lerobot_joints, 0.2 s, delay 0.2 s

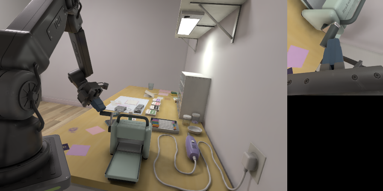R joints -58 41 100 135 -79 56, 265 251 168, 38 -72 -58, 27 -52 81, 0. Camera 48 -364 386, 55 80 -23, 83 -55 10
{"j1.pos": -58.4, "j2.pos": 40.5, "j3.pos": 99.8, "j4.pos": 134.7, "j5.pos": -79.3, "j6.pos": 56.1, "grip.pos": 0}

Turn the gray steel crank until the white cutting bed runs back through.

{"j1.pos": -55.8, "j2.pos": 55.7, "j3.pos": 85.9, "j4.pos": 132.5, "j5.pos": -77.3, "j6.pos": 56.0, "grip.pos": 0}
